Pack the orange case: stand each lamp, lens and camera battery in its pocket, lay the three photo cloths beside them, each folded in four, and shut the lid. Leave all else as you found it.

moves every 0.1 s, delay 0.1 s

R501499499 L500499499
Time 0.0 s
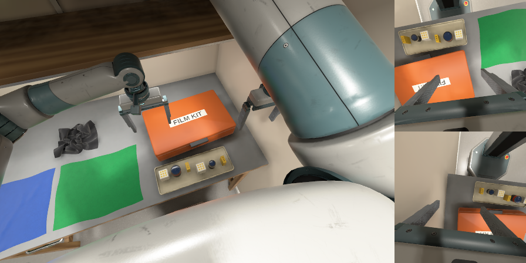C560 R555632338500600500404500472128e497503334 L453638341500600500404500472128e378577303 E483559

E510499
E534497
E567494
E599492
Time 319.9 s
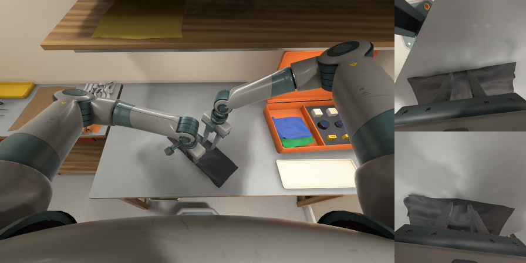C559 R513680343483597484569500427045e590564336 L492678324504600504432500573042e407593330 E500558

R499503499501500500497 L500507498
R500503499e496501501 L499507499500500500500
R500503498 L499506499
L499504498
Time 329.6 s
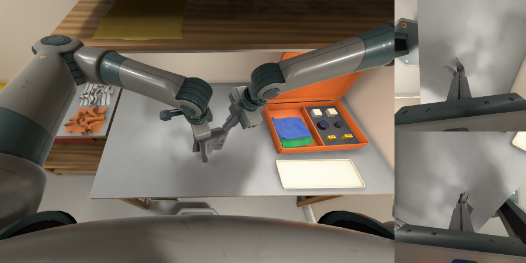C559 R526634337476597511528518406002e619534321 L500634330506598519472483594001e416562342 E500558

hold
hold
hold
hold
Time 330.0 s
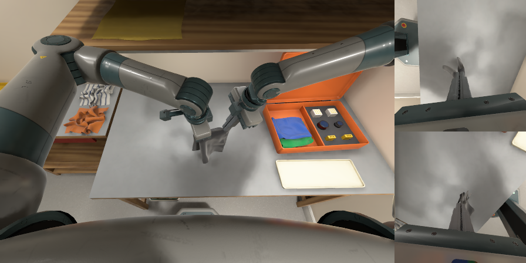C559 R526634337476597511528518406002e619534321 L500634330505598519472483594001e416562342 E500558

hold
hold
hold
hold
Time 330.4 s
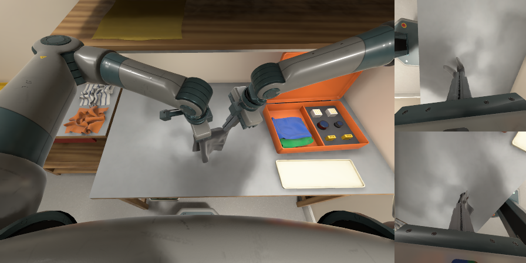C559 R526634337476597511528518406002e619534321 L500634330505598519472483594001e416562342 E500558

hold
hold
hold
hold
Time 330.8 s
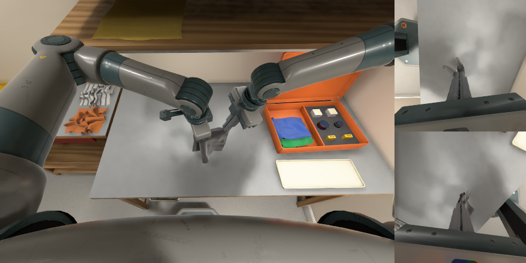C559 R526634337476597511528518406002e619534321 L500634330505598519472483594001e416562342 E500558

hold
hold
hold
hold
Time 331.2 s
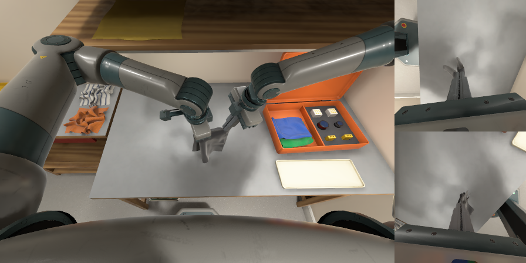C559 R526634337476597511528518406002e619534321 L500634330505598519472483594001e416562342 E500558

hold
hold
hold
hold
B500493500
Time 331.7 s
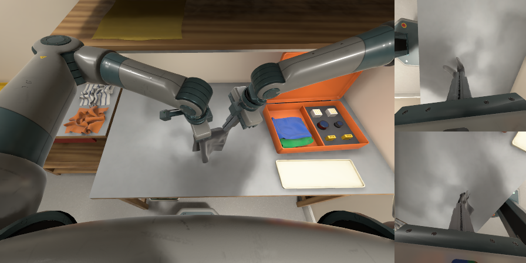C559 R526634337476597511528518406002e619534321 L500634330505598519472483594001e416562342 E500558

B500479500
B500464501
B500453501
R507500499500501501500 B500447500
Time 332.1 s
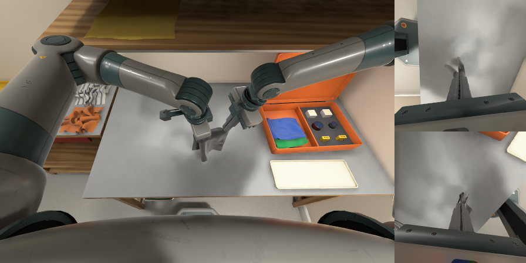C559 R527634337477597511528518406002e619534321 L501634330506598519472483594001e416562342 E500558

B500446500
B500451500
B500461500
B500475500
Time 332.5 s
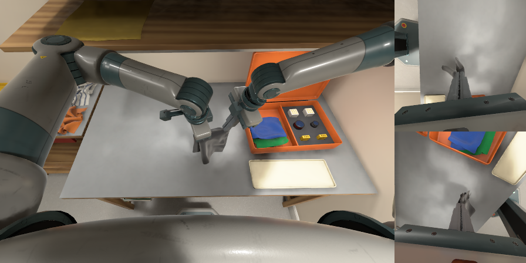C559 R525634337476596511527518405002e615534321 L499634330505598519472483594001e412562342 E500558

B500489500
hold
hold
hold
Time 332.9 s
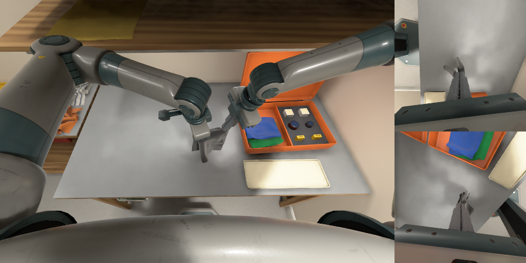C559 R526634337476597511528518406002e618534322 L499634330506598519472483594001e415562342 E500558

hold
hold
hold
hold
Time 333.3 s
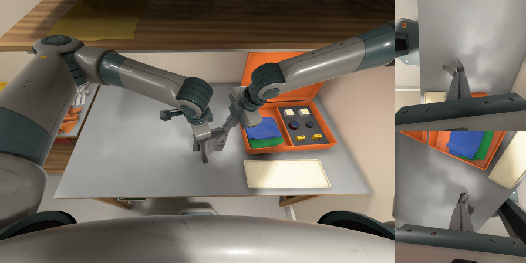C559 R526634337476596511528518406002e618534321 L500634330505598519472483594001e415562342 E500558

hold
L498499499
R499499499500500500500
hold
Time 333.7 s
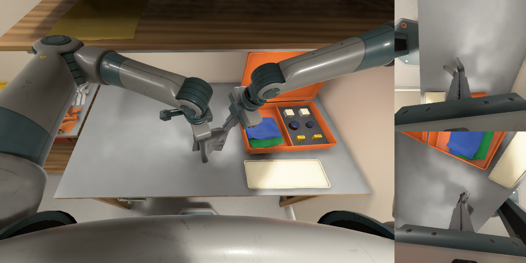C559 R526634337476597511528518405002e619534321 L500634330506598519472483594001e416562342 E500558

hold
hold
hold
hold
